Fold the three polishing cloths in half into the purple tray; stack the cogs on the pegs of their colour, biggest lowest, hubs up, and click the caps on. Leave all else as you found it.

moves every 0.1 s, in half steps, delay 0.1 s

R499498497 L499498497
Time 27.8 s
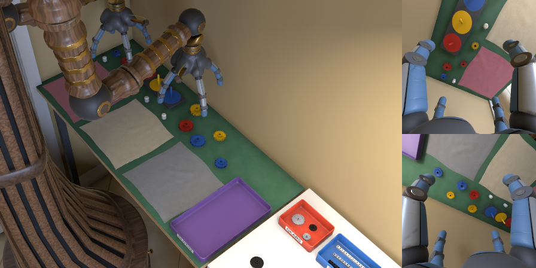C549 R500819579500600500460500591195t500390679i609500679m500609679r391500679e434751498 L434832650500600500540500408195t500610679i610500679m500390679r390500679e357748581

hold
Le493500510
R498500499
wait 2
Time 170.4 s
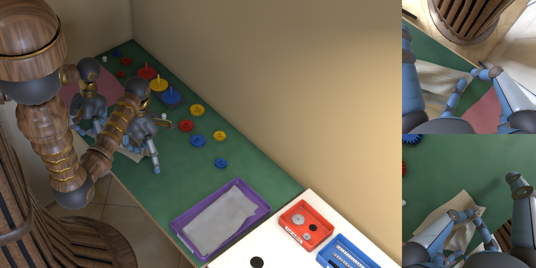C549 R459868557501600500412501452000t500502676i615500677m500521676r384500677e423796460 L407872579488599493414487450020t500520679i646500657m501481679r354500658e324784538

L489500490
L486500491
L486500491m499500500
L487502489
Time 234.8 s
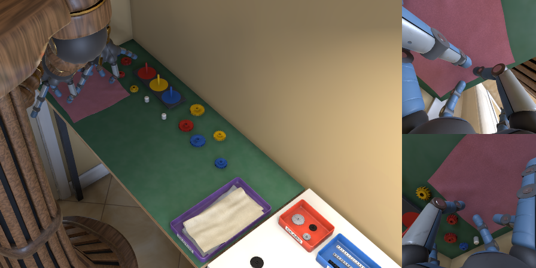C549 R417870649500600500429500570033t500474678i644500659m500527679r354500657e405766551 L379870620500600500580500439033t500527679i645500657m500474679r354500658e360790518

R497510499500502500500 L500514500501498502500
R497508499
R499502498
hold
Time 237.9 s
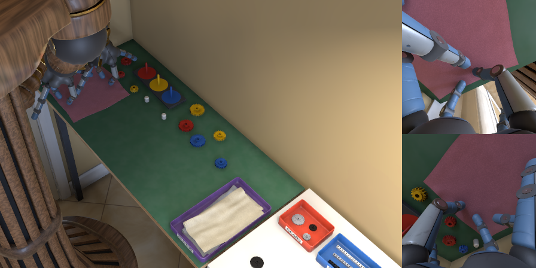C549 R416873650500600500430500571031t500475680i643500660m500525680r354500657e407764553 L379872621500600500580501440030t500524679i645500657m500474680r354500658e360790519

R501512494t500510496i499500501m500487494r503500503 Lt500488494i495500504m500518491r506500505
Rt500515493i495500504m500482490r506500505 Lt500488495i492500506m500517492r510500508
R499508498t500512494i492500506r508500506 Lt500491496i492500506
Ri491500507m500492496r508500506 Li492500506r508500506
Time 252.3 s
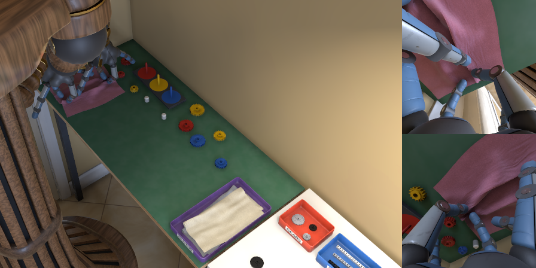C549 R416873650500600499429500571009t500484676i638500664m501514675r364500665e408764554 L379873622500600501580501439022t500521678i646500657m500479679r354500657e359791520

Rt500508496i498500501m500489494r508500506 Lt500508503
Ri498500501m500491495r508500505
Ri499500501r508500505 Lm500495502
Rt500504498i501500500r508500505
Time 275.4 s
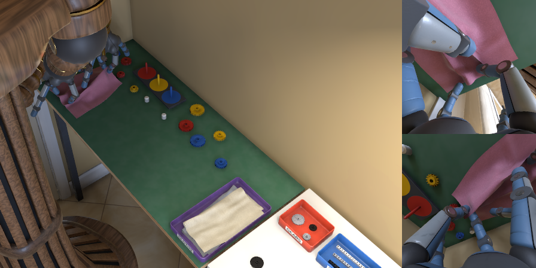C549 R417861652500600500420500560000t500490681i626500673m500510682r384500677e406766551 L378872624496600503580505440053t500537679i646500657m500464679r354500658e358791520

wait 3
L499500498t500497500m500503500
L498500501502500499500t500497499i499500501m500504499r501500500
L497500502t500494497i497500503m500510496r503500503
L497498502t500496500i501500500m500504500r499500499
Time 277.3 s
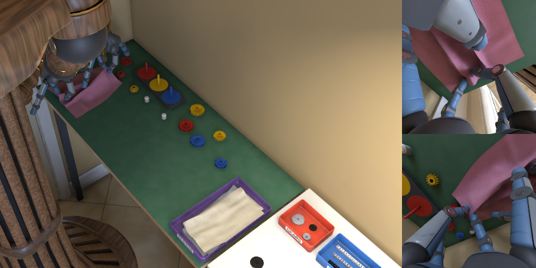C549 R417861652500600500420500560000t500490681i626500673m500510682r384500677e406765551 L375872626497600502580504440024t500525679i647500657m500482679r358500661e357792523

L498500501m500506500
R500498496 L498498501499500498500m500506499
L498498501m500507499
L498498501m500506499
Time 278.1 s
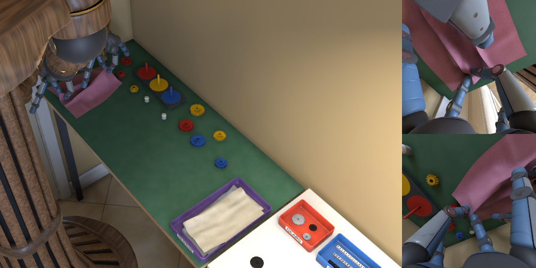C549 R417861652500600500420500560000t500490681i626500673m500510682r384500677e405766551 L375872628498600502580503440011t500525679i646500657m499495681r358500661e356792524

Lt500489495i494500505m500514490r501500501
Lt500487494i492500507m500515489r505500504
Li492500506r507500506
R501498497 Li492500506r508500506
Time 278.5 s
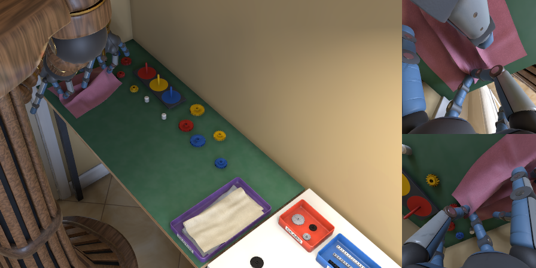C549 R417861652500600500420500560000t500490681i626500673m500510682r384500677e405766551 L375872628498600502580503440000t500520677i640500662m500501677r361500664e356792524

Li492500506r507500505
Li492500505
Li492500505r501500501
Li492500505
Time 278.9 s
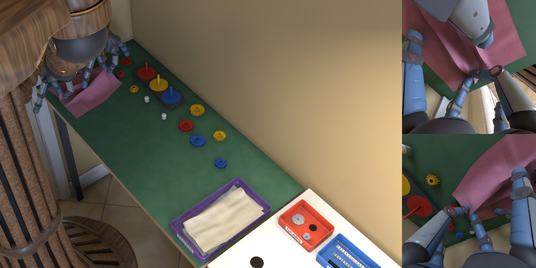C549 R417861652500600500420500560000t500490681i626500673m500510682r384500677e406766551 L375872628498600502580503440000t500520677i630500670m500501677r372500672e356792524

Li492500505r499500499
Li493500504
Li496500502r501500500
Li498500501r503500502
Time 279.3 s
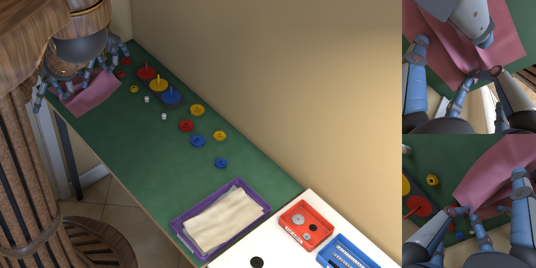C549 R417861652500600500420500560000t500490681i626500673m500510682r384500677e406766551 L375872628498600502580503440000t500520677i622500675m500500677r372500671e356792524

Li498500501r505500503
Lr505500503
Lr502500501
Li499500500r501500500
Lr501500500
Li499500500r502500501
Li497500501r504500502
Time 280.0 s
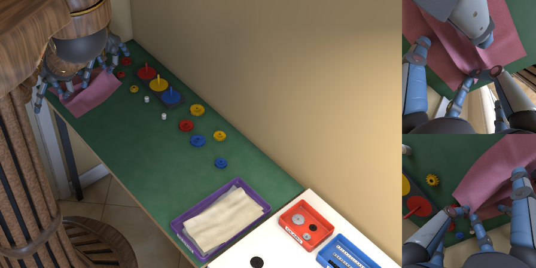C549 R417861652500600500420500560000t500490681i626500673m500510682r384500677e406766551 L375872628498600502580503440000t500520677i618500676m500500677r377500674e356792524

hold
hold
Lr502500501
Lr502500501
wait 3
Lr501500500
hold
Lr501500500
Lr501500500
hold
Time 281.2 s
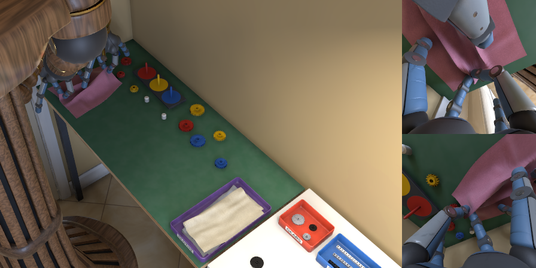C549 R417861652500600500420500560000t500490681i626500673m500510682r384500677e406766551 L375872628498600502580503440000t500519677i616500677m500500677r384500677e356792524

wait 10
R499500498501500502500 L501498497t500493496i503500499m500510493r497500499
R497502499502500503500 L502496496501500502500t500499499i514500492m500496499r486500493
R497506502502500503500 L503496493502500503500t500505501i524500486m500480502r483500491
R497508502505500504500 L505496492502500503500t500508502i521500486m500474502r479500487
R495506503506502506500 L505494492502500503500t500508502i516500488m500476502r484500489
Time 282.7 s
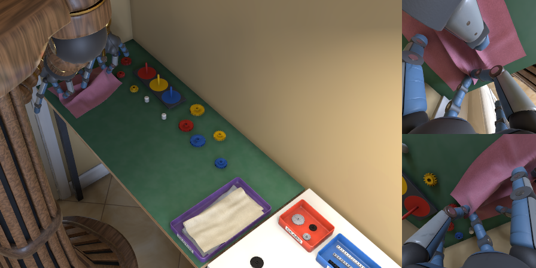C549 R417863653498600501420498560000t500490681i626500673m500510682r384500677e406766551 L375872627497600502580504440004t500520677i629500670m500496676r373500672e356792523

R494508501504502507500 L505494492505500504500t500504501m500486501r488500490
R496508500504500507500 L504496491505500504500i505500496m500495501r493500494
R496508500506500506500 L504496491504500507500i505500496
R497510499506500506500 L505496492504500507500i505500496r495500496
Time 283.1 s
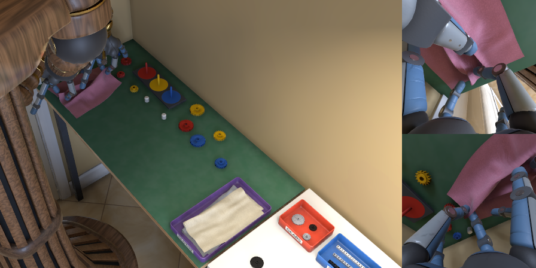C549 R415865654494600504421492560000t500490680i626500673m500510682r384500677e407766551 L376871626494600505580508440035t500528679i640500663m500473678r358500661e357792521

R499510498506500506500m500476485 L508496490506500506500i504500496r498500498
R499510498506500506500t500510493i505500496m500484489r492500496 L507496489505500504500
R500508496t500499497i510500493m500499495r480500488 L505498490502500503500i503500497r498500498
R500504496t500488500i517500487m500509497r479500487 Li503500497
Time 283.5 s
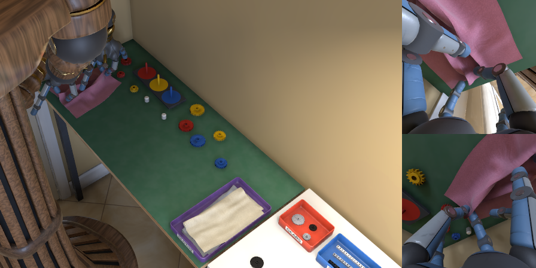C549 R415867654490599508421487560000t500490680i626500673m500510682r384500677e407768549 L377871625490599508579513440035t500528679i643500660m500473679r356500659e357791518

Rt500489500i516500487m500510498r484500489
Rt500491500m500511499r487500490
R501498497t500498499i505500496m500505500r491500493 Li503500497
R501502494r493500495 L502498496
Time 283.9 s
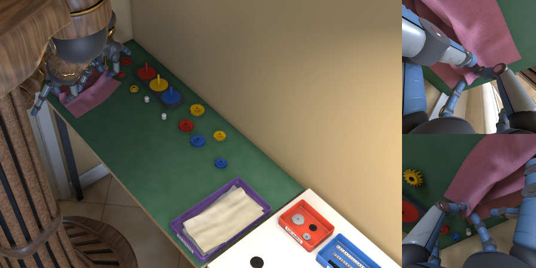C549 R414868654489599509421486560019t500480679i644500659m500519678r361500663e407768549 L377871624489599508579514440035t500528679i642500662m500473679r356500659e357791518

R501508494t500501500 L503500493i503500497
R501510494m500499501 Li503500497
R502508496 Li503500497
R501506494 Li503500497
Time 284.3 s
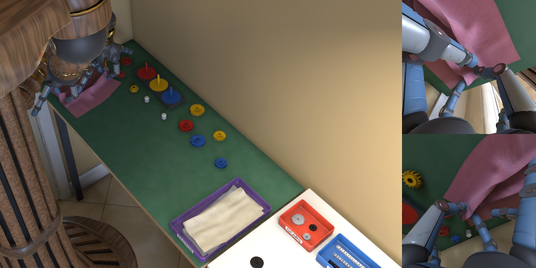C549 R415870654489599509421486560021t500480678i646500657m500520679r354500657e408768549 L377871624489599508579514440035t500528679i640500663m500473679r356500659e357791518

R501504494 Li503500497
hold
hold
hold
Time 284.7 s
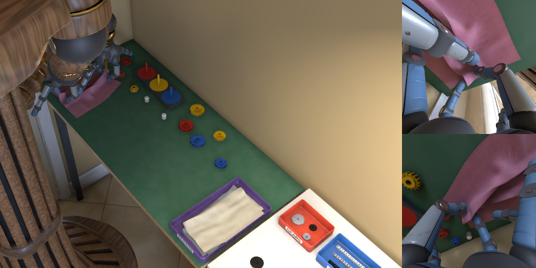C549 R415871653489599509421486560020t500480678i646500658m500520679r354500657e408769549 L377871624489599508579514440035t500528679i637500665m500473679r356500659e357791518

L501500497i506500495
R501500497 L501502497
R501502497 L499502498
R500502500 L500502500i505500496
L500504500i505500496
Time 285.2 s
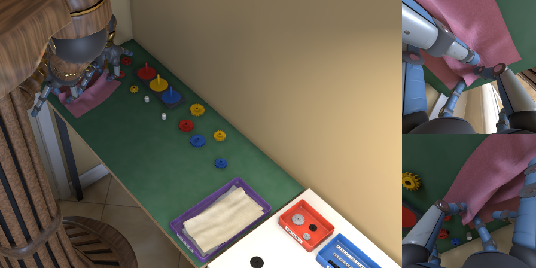C549 R415872653489599509421486560020t500480678i646500658m500520679r354500657e409769549 L377872624489599508579514440035t500528679i640500663m500473679r356500659e357791518

R501500497 Li505500496
R499502498 Li504500496
R499504498
Rt500497501m500503500
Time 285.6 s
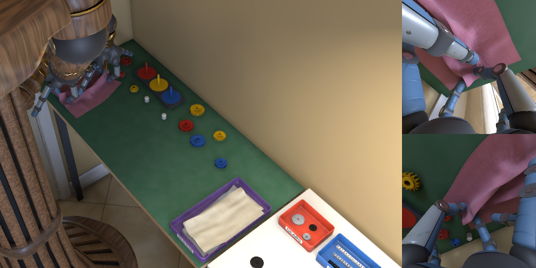C549 R415872653489599509421486560019t500481678i646500658m500520679r354500657e409768550 L378872624489599508579513440034t500527678i644500659m500473679r356500659e357791518

R500502496t500496501
R502502492t500492501m500505500
R503502486t500492501 Lt500501501
R507502484t500490502m500504500 L499502498
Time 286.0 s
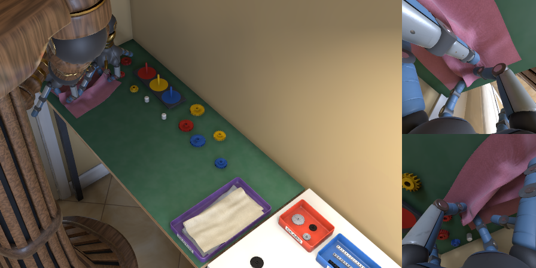C549 R415872653489599509421486560025t500479677i646500658m500523679r354500657e409769549 L378872624489599508579513440034t500527678i646500657m500473679r356500659e357791518

R508504483t500489502m500504500
R508504483t500487503m500505500 L499502498t500504501m500497500
R507506481t500486503m500505500 L501502497
R509506480t500485504m500506500 L501502494t500507501m500495500
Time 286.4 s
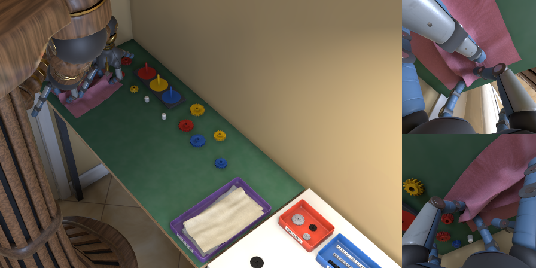C549 R416872650489599509421486560035t500473677i646500658m500528679r354500657e409771546 L377872624489599508579513440036t500527678i646500657m500472679r356500659e357791518

R511506479t500485504 L502500492t500508502
R511506479t500482505m500506500 L504500491t500511502m500495500
R511508479t500482505m500504500 L505502490t500511502
R511508479t500479505m500505500 L505502490t500513502m500495500
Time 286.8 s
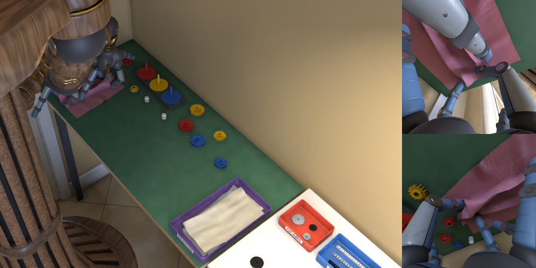C549 R417872648489599509421486560047t500468676i646500658m500534679r354500657e408773543 L378872623489599509579514441045t500531678i646500657m500467679r356500659e358790517

R511508479t500479505 L505504490t500513503
R511510479t500477505m500505500 L505504490t500515503m500495500
R512510478t500478504m500504500 L505502490t500515503
R512510478t500476504m500505500 L506504487t500518503m500495500
